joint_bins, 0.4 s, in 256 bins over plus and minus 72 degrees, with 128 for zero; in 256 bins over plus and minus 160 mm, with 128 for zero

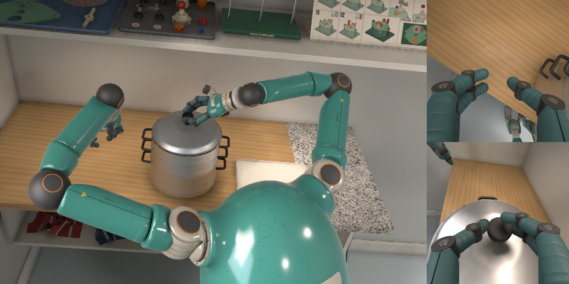R joints 143 73 -85 127 -103 48 -48, 497 2 279, 61 56 -56, 77 -59 25, 22, tips 0 -20 145, 12 12 143, -12 26 147. L joints 130 90 -74 111 -83 89 -39, 527 280 238, 42 0 -91, -1 -100 0, 26, tips 0 22 146, 12 -21 147, -12 -21 147. Torso joints 391. Base. Camera -539 596 1097, 65 -45 -61, -50 -86 10

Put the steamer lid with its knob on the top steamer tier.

127 127 128 128 127 128 129 41 128 119 132 128 128 128 128 142 132 128 128 128 128 128 128 128 53 128 128 128 128 128 128 128 128 128 128 128 128 128
